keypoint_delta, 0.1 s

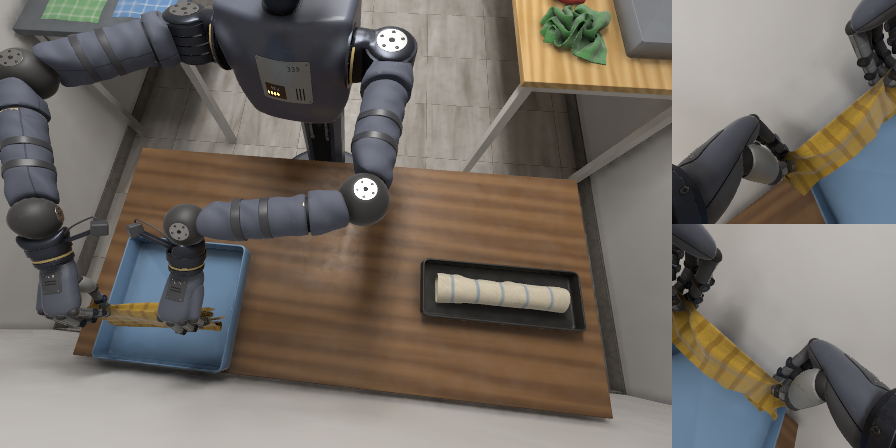R -511 668 38, 4 96 -27, 12 -27 -95, 0, tips 18 34 125, 23 49 125, 3 48 126, -12 47 122, -28 49 110. L -323 669 28, -6 96 -27, 21 27 94, 1, tips 15 -35 125, 18 -52 126, 5 -50 125, -12 -47 122, -28 -49 110. Base. Camera 877, -3 95 32, 100 3 0

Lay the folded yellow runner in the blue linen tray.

R501497504501498495500500503t500524491i497486494m502492496r500500500l500500500 L501498504499498495501500504t502475490i502514495m500506497r500501500l500500500 B530499465
